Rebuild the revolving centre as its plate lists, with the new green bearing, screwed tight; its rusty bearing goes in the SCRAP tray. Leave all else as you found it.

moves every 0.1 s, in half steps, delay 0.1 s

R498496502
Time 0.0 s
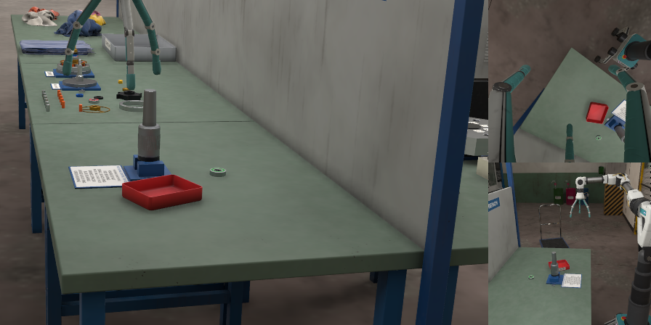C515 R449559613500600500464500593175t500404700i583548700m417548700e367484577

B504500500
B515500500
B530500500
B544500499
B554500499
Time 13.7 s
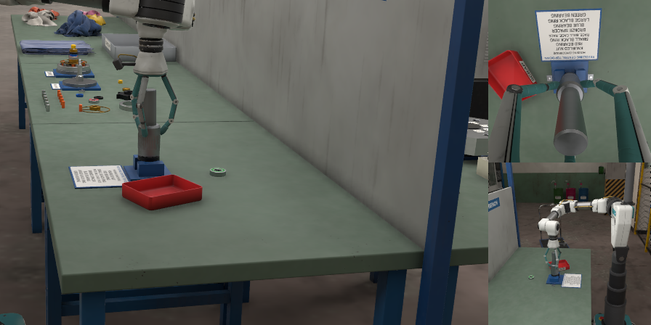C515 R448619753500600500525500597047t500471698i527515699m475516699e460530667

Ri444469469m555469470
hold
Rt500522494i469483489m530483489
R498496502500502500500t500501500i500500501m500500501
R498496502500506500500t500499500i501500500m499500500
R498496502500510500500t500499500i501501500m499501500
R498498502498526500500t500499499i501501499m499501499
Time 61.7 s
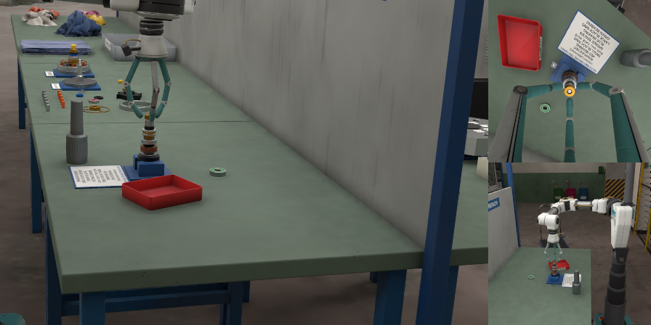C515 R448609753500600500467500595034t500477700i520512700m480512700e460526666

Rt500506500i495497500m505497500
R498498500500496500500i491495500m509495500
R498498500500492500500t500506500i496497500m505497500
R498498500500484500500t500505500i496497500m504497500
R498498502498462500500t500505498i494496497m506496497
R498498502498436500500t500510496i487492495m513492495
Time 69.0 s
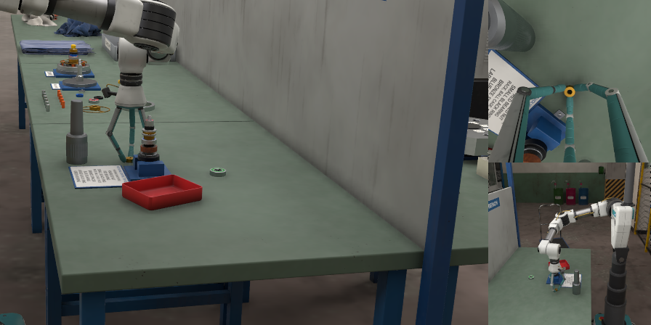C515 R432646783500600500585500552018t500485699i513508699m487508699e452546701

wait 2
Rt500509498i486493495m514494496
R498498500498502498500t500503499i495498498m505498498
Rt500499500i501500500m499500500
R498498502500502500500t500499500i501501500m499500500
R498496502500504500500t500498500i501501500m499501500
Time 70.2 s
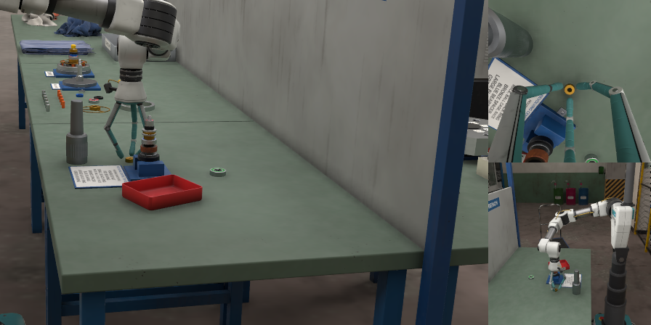C515 R432643783500600500590500544032t500477699i519512699m481512699e453545701

R498380500500546500500
R496370499500546500500
R499368494498546500500
R507370483498544500500
R521384459498544500500
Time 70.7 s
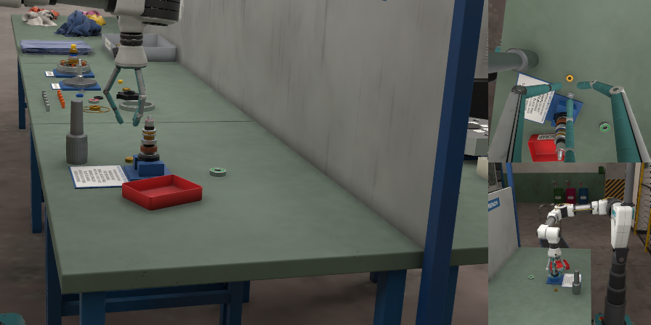C515 R432617782500600500600500510036t500476699i521512699m479513699e456533698

R534406434500546500500
R548438408500546500500
R555466395500546500500
R558490387498546502500
R555508393498546502500
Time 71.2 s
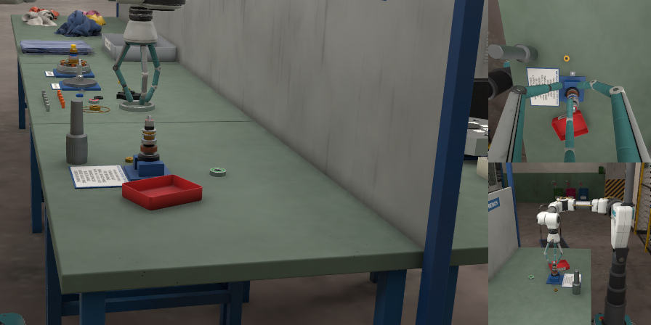C515 R441602767500600501597500477036t500476699i521512699m479513699e460523682

R540536421498546500500
R523558453498544500500
R509562481498544500500
R500548498500542500500
R498528502500532498500
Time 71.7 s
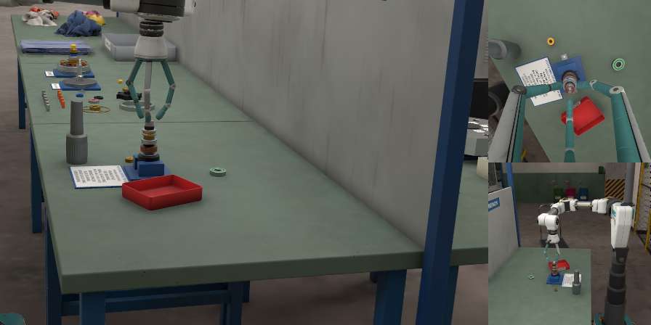C515 R448610753500600500585500447036t500476699i521512699m479513699e460527666

hold
hold
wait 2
Rt500502500i498499500m502499500
Rt500508500i493496500m507496500
Rt500512500i490494500m510494500
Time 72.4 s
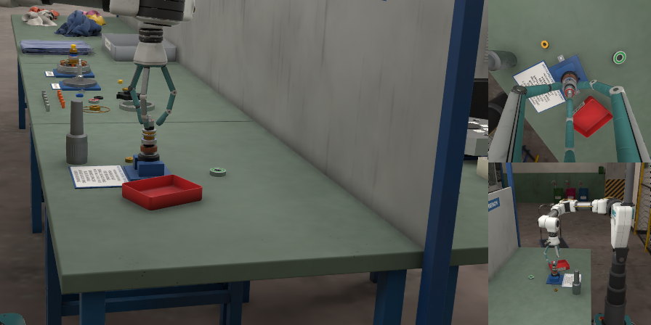C515 R448613753500600500578500438035t500476699i521512699m479512699e460529666

Rt500501500i498499500m502499500
Rt500507498i491495497m509494497
Rt500514494i482490492m518489492
R498496502t500519493i476487490m523486490
R498490502
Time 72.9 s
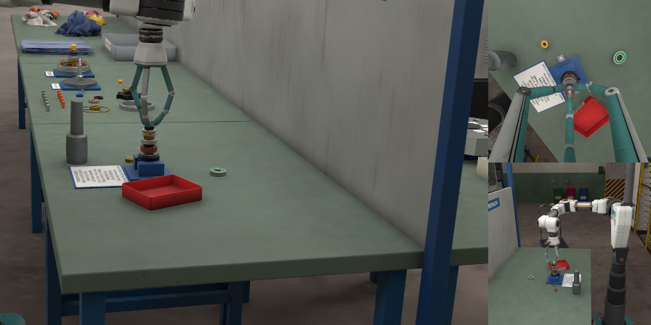C515 R448613753500600500578500438016t500486698i513507699m487508699e460529666

R498482502t500516494
R498476502i478487490
R496472499m523488490
R496476499
hold
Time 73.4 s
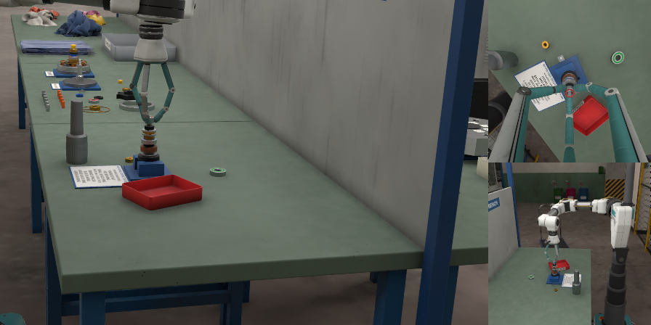C515 R448610753501600500578500438016t500486698i512508699m487507699e460528666

hold
hold
R498484500500506500500
R497470504500514500500
R498452514500518500500e501472506
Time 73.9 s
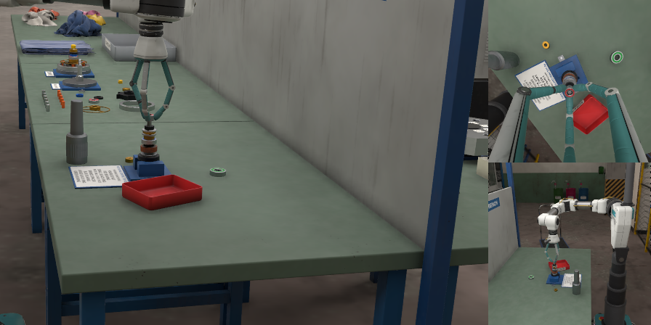C515 R448609753500600500577500437016t500486698i512507699m487507699e460527666

R497438532500520500500
R496448566500520500500
R493472600498522500500
R495490625498522500500
R494500635500522500500i479486490m524489490
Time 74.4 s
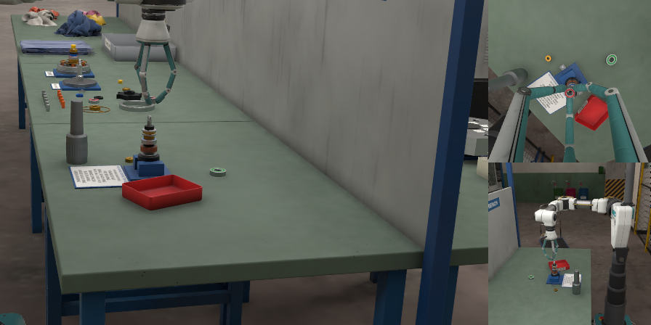C515 R448600764500600500567500426016t500486698i512508699m487508699e460522675

R494514633500520500500
R495530625502520498500
R496558607502520498500
R495586584502522498500
R496610554502522498500
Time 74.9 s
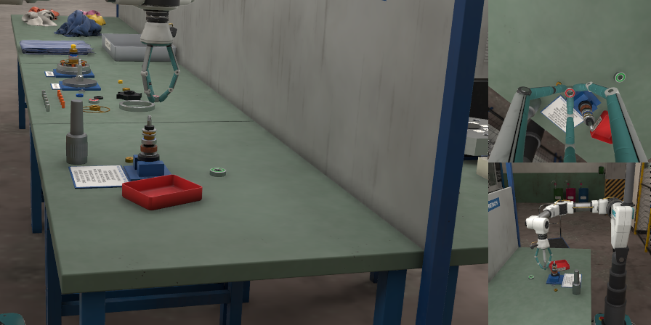C515 R447607790499600499555500417016t500486698i513507699m488508699e455526701

R497622530502520498500
R498626512502520498500t500515495i478487490m522487490
R497626504500520498500
R498610502500522498500
R496592501500520498500
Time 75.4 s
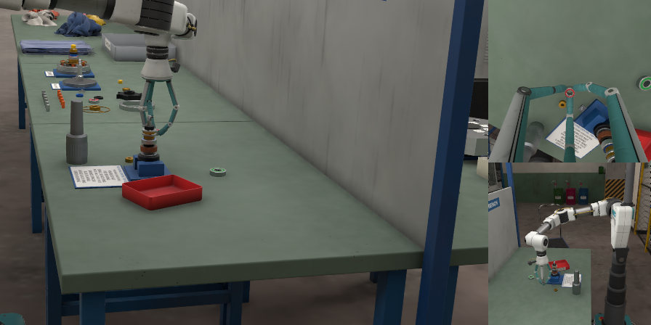C515 R447632796500600500542500409016t500486698i512507699m487508699e451539708

R498566502500522498500
R498548500500520500500
R498526500
hold
R496502501502502498500
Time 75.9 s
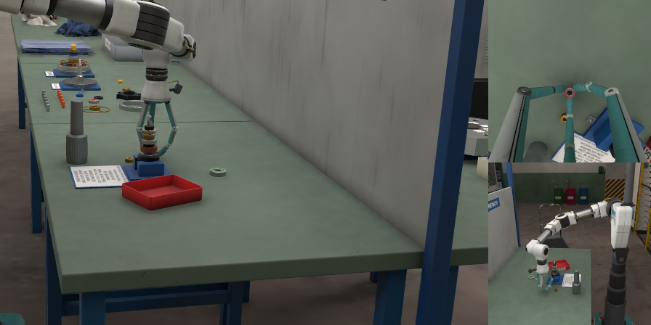C515 R447645796500600500530500404016t500486698i512507699m487508699e448547710

hold
R498498502
R500498500500500500500
R500500500
R498504502
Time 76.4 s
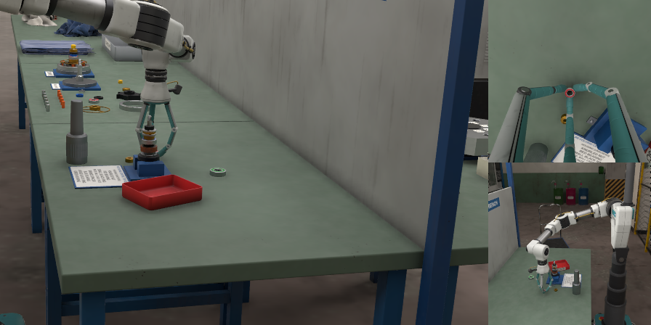C515 R447645796500600500529500404016t500486698i512507699m487508699e448548710

R496508501
R496508501
R498510502
R498510502
R498498500
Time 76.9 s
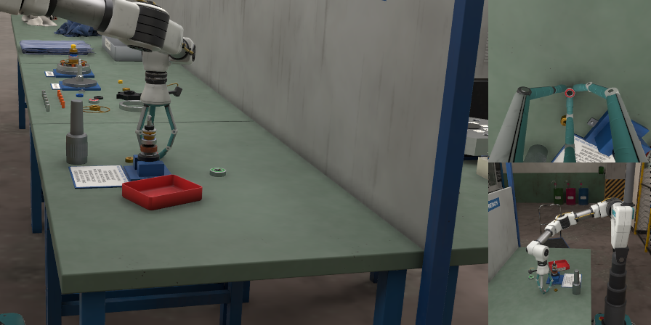C515 R447646796500600500529500404016t500486698i512507698m487508698e448548710

hold
hold
hold
Ri478487490m524489490
R498498502
Rt500511497i484491494m517492494
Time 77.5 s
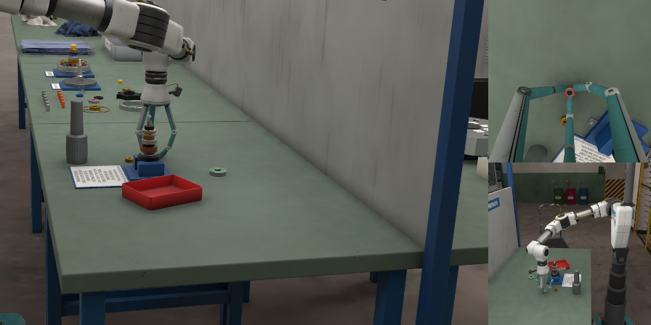C515 R447646796500600500529500404016t500486698i512507698m487508698e448548710

R498498502500502500500t500503499i495497498m505497498
Rt500499500i501500500m499500500
Rt500499500i501501500m499500500
R498498502500502500500t500499500i501501500m499501500
R498496502500504500500t500498500i502501500m498501500
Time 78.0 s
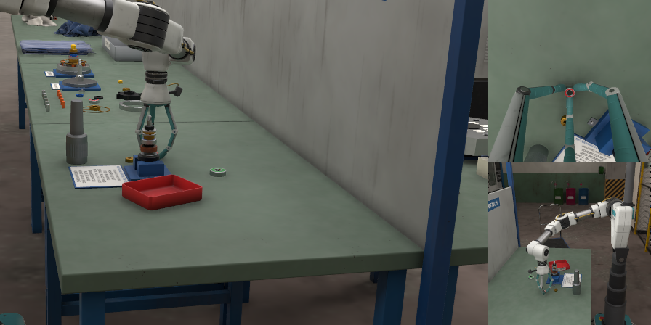C515 R447646796500600500528500404019t500484699i514508699m486508699e448548710

R498492502t500493500i506503500m494503500
R498472500500498500500t500487500i511506500m489506500
R498446500500494500500t500488501i511507501m489506501
R498412500498490500500t500492501
R496386499498488500500
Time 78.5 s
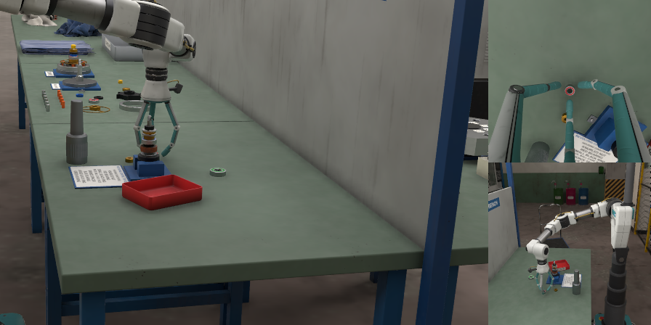C515 R447643796500600501528501404045t500471699i525514699m475514699e449546709

R496366499500488500500
R497358493500488500500
R498362473500490500500
R497372451498490500500
R499396417498490500500
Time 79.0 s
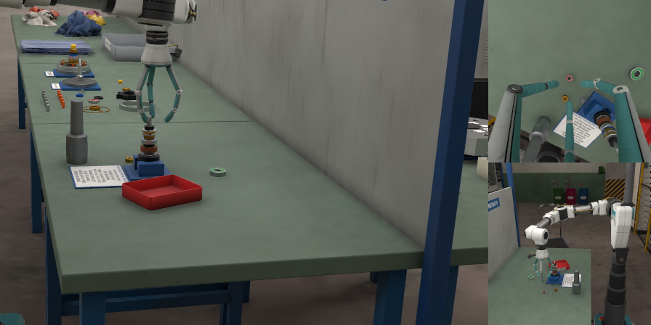C515 R447617795500600501536501407051t500468700i527516700m472516700e453532706

R498422392498488500500
R500454370498488500500
R501478363498488502500
R499496358500490502500
R500512368500490502500
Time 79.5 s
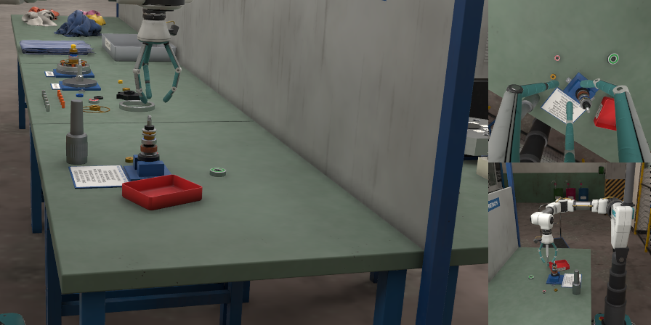C515 R448601772501600500544500410051t500468700i527516700m472516700e459524684

R499546403498490502500
R497580443498488500500
R495602477498488500500
R497600495498488500500
R498580500498488500500
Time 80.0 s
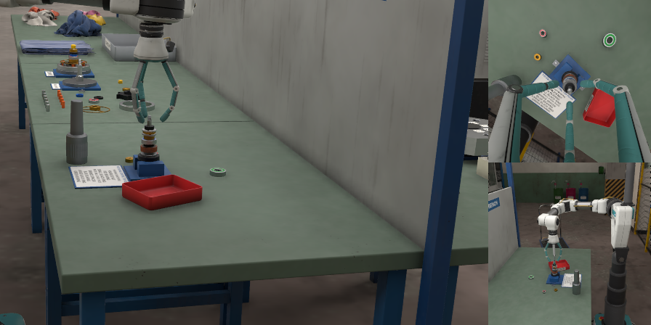C515 R448612753500600501551500414051t500468700i527516700m472516700e460529666

R498556502500490500500
R498530502
R496512501500496500500
hold
hold
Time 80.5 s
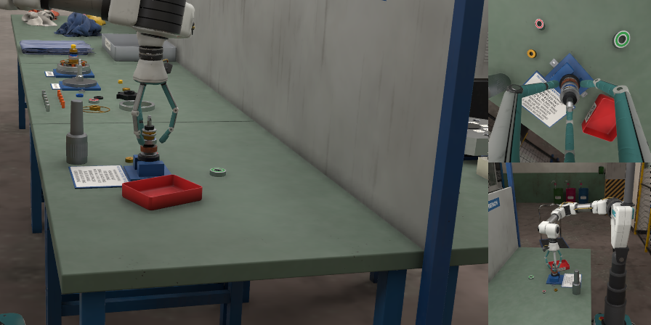C515 R448624753500600500556500417051t500468700i527516700m472516700e460535667

Rt500501500i499499500m501499500
Rt500506500i494496500m506497500
Rt500511500i490494500m510495500
Rt500508498i490494497m510494497
Rt500501500i499499500m501499500
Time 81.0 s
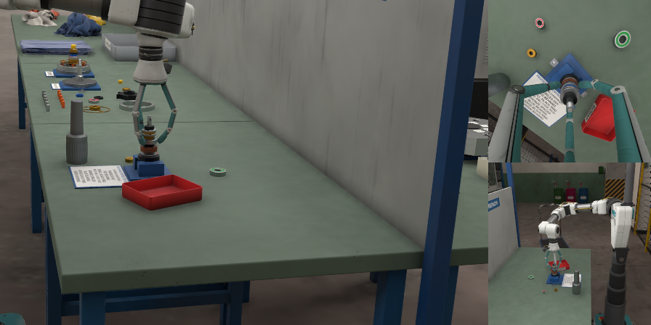C515 R448624753500600500556500417038t500475700i522513700m478513700e460535667

Rt500507498i490494497m510494497
Rt500518495i477487492m522487492
Rt500528490i466480485m534481485
Ri465480484m535480484
R498490500
R498478500
R498466502
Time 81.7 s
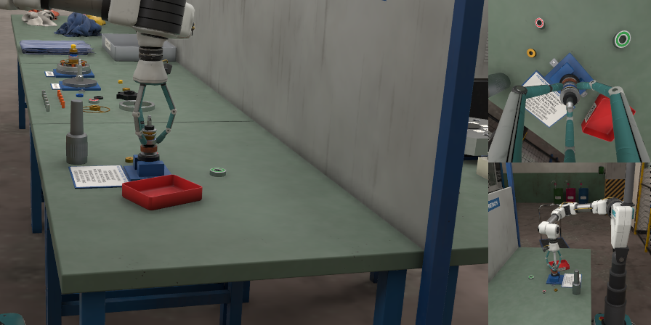C515 R448624753500600500556500417031t500479698i519511699m481511699e460535667

R498456502
R498442502
R498420502e503460492
R498406502e503452492
R499400504e503446496
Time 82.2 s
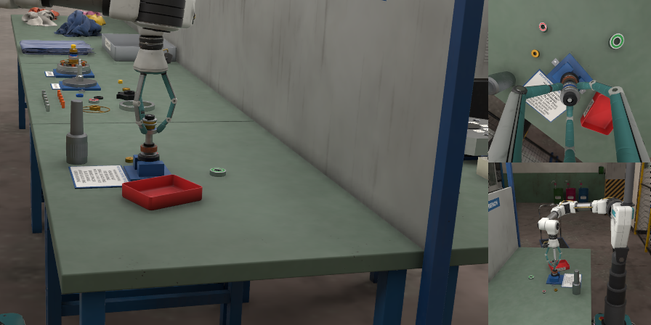C515 R448616753500600500556500417031t500479698i519511699m481511699e460531666

R504410511
R514426524
R530448545
R545468566
R558488584
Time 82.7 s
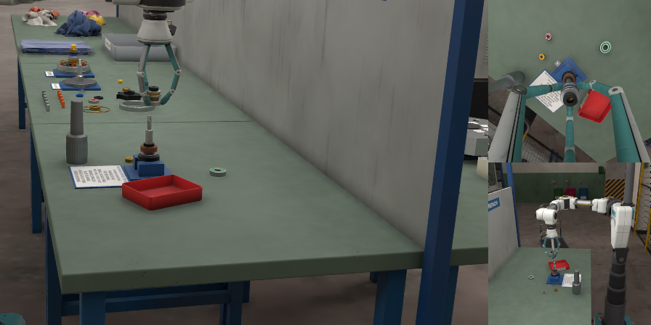C515 R451599757500600500556500417031t500479698i520512699m481511699e461522669

R568506597
R566528595
R558552584
R543578561
R528604541
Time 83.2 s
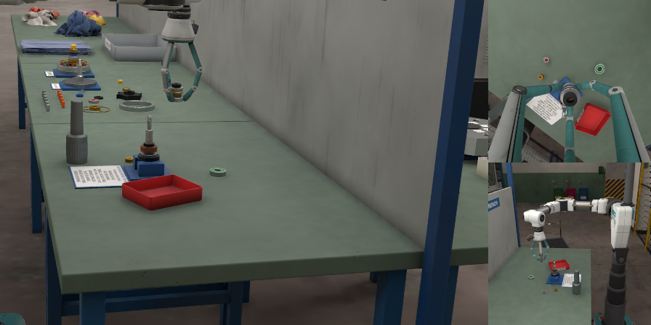C515 R463600773499600499556500417031t500479698i520511699m481512699e459524687

R515624522
R506636511
R501632504
R498624500
R496604499
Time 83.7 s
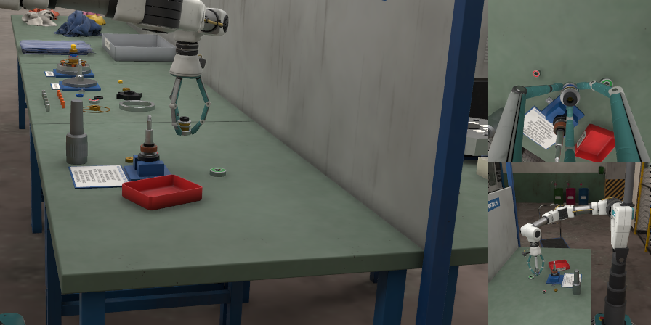C515 R468624780499600499556500417031t500479698i520511699m481512699e456537694

R496580499
R498556502
R498538502i464480483m534480484
R498524502
hold
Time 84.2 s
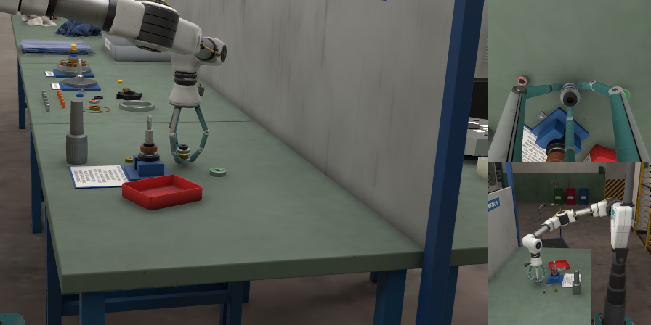C515 R468644780500600500556500417031t500479698i519512699m481512699e454546696

R496504501
hold
hold
hold
R498498500500502500500t500518495i474486490m525486490
Rt500505499i492496498m508496498
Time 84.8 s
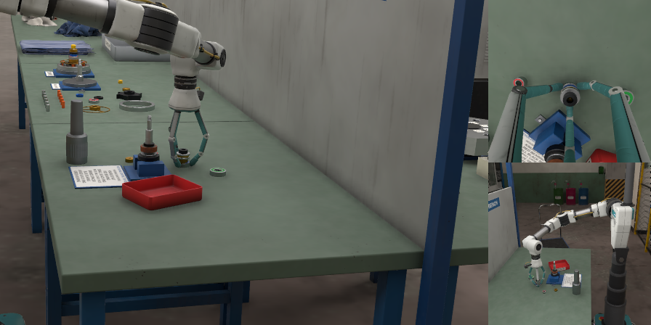C515 R468646780500600500556500417031t500479698i519512699m481511699e454548696

Rt500499500i501500500m499500500
R498496502500502500500t500499500i501501500m499501500
R498496502500504500500t500499500i501501500m499501500
Rt500498500i501501500m499501500
Rt500493500i506503500m494503500
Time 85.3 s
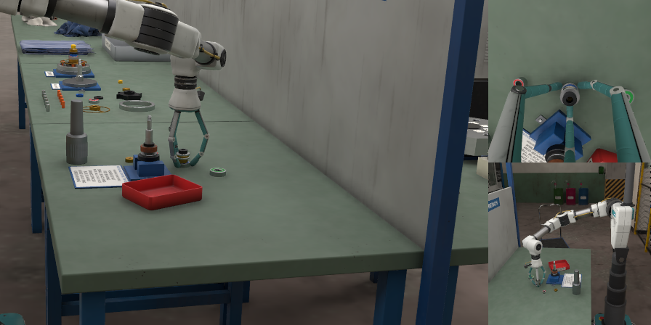C515 R468646780500600500555500416036t500476699i522513700m479513700e454548696

R498492500500502498500t500491501i508504500m492504500
R498474500
R498450500
R496416501t500499500
R496390499t500499500
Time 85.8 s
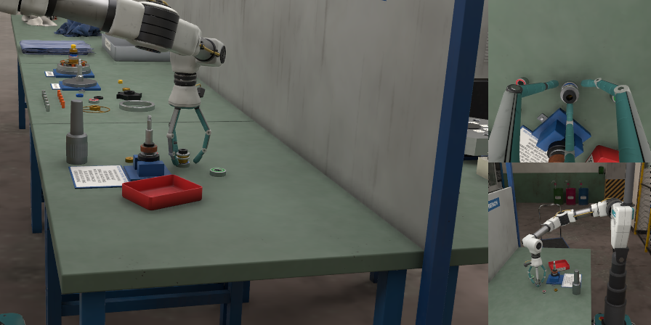C515 R468642780501600500554500416055t500467700i530517700m471517700e454546695

R498368502
R496360497
R488360488
R476368472
R456392445
